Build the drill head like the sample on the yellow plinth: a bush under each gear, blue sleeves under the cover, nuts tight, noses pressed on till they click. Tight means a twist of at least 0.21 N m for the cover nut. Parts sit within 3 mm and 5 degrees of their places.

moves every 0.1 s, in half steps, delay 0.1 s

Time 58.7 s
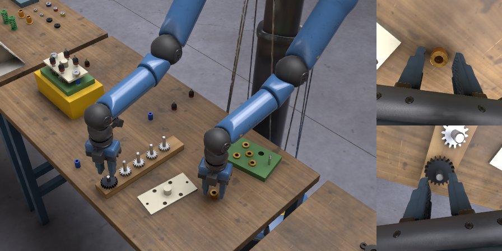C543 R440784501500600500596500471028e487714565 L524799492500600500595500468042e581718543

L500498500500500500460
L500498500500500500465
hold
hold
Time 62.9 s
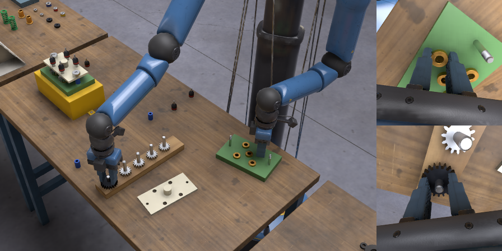C543 R441793501500600500596500471028e485711562 L566798535500600500479500402025e629740584

L500502500500418500500
L500502500500400500500
L500502500500404500500
L500500500500440500500
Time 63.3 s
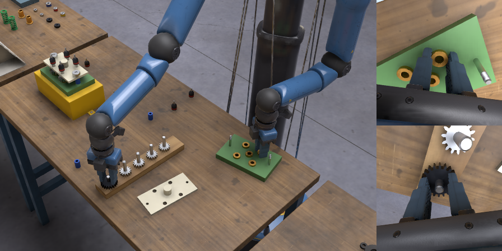C543 R441793501500600500596500471028e485711562 L566798535500600500544500410025e628740584

L500496500500476500500
hold
hold
R500500502500500500472 L500496500500500500510
L500496500500500500509
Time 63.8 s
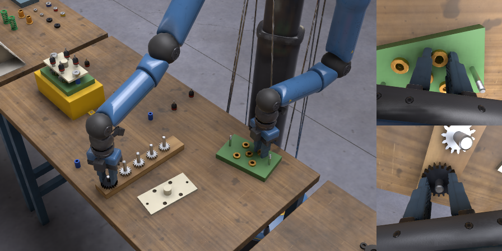C543 R441793501500600500596500471028e485711563 L566798535501600500553500415025e628740584

R500498500
hold
hold
hold
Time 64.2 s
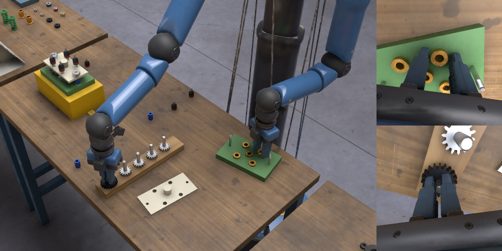C543 R441793501500600500596500471011e485711562 L566797535501600500553500415034e628740584

R500496500 L502498500
R500476500 L504482502500498500500
R502454498 L512464503500498500497
R516446498 L529456509500494500500
R533448496 L549454515500490500500
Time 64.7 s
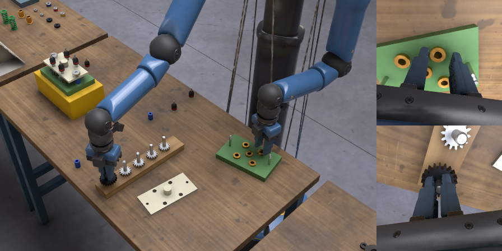C543 R441787500500600500596500471011e486713564 L567792535500600500554500416034e629740584

R561464497 L568460522500488500500
R584482501500498500500 L582466523500486500500
R600496509 L586468526500484500500
R603498515 L584470525500482500500
